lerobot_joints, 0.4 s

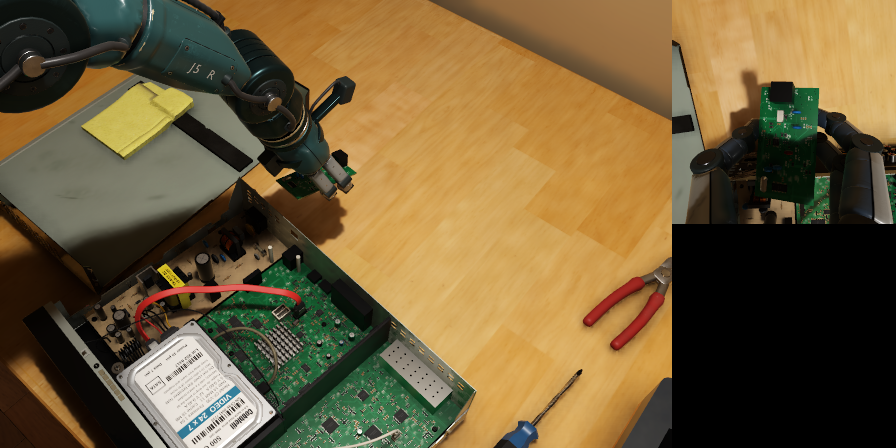R joints -42 52 75 62 3 21 83, 661 6 107, 38 -5 -92, -12 -99 1, 30, tips 0 -25 123, 10 26 123, -10 14 123. Torso joints 763. Camera 259 -351 742, 46 38 -81, 65 -76 1
{"j1.pos": -41.8, "j2.pos": 52.5, "j3.pos": 74.7, "j4.pos": 62.0, "j5.pos": 3.3, "j6.pos": 20.9, "j7.pos": 83.3, "grip.pos": 29, "thumb_x.pos": 0.0, "thumb_y.pos": -24.5, "thumb_z.pos": 122.8, "index_x.pos": 9.7, "index_y.pos": 26.2, "index_z.pos": 122.9, "middle_x.pos": -9.7, "middle_y.pos": 14.2, "middle_z.pos": 123.0, "t1.pos": 763.0}

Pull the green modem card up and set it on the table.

{"j1.pos": -26.8, "j2.pos": 33.7, "j3.pos": 89.5, "j4.pos": 43.2, "j5.pos": 0.0, "j6.pos": 30.6, "j7.pos": 89.9, "grip.pos": 27, "thumb_x.pos": 0.0, "thumb_y.pos": -23.8, "thumb_z.pos": 122.7, "index_x.pos": 9.7, "index_y.pos": 25.8, "index_z.pos": 122.9, "middle_x.pos": -9.7, "middle_y.pos": 13.8, "middle_z.pos": 122.9, "t1.pos": 763.0}
